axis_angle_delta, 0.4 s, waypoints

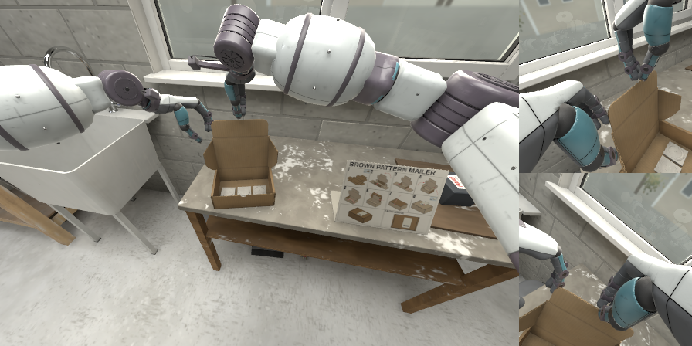R 811 26 1098, 10 -1 -99, 99 0 10, 0, tips 21 50 152, 30 65 155, 6 66 154. L 810 153 1029, -3 -37 -93, -87 47 -16, 45, tips 21 -26 153, 30 -90 155, 6 -91 154. Base. Head -4 43. Camera 229 -6 1362, 73 -5 -68, -7 -100 0

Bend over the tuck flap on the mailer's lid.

right position: 0.1 0.1 -1.6; rotation: 0.66 -0.75 0.00 0.7; gripper: 0.1; thumb: 0.1 0.3 -0.1; index: 0.0 -0.2 -0.1; middle: 0.0 0.0 0.0
left position: -0.3 -0.4 -3.8; rotation: 0.00 -0.14 -0.99 2.9; gripper: 4.5; thumb: 0.0 0.0 0.0; index: 0.0 0.0 0.0; middle: 0.0 0.0 0.0
base: 0.0 0.0 0.0
